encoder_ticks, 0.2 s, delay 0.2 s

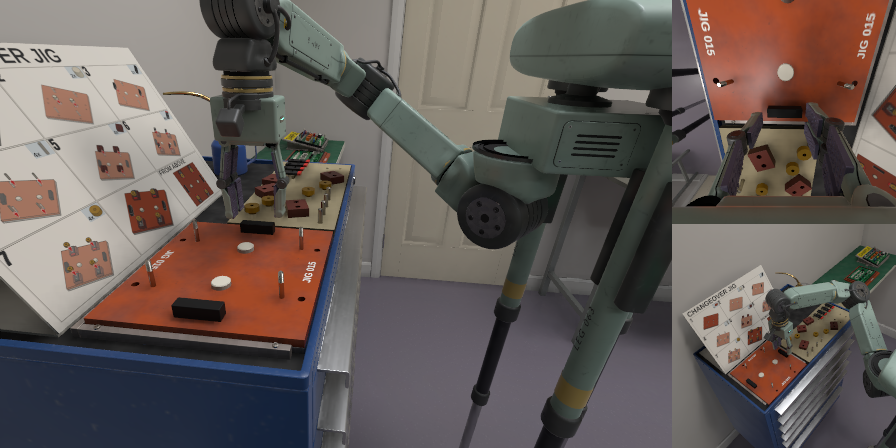R joints 44 116 -65 106 -57 105 -19, 613 119 65, 0 0 -100, 100 2 0, 54. Torso joints 574. Base. Camera 448 582 260, 9 -90 -43, -99 -11 3
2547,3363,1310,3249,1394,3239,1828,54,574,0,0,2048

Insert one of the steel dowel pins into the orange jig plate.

2615,3315,1403,3282,1402,3318,1589,17,575,0,0,2048
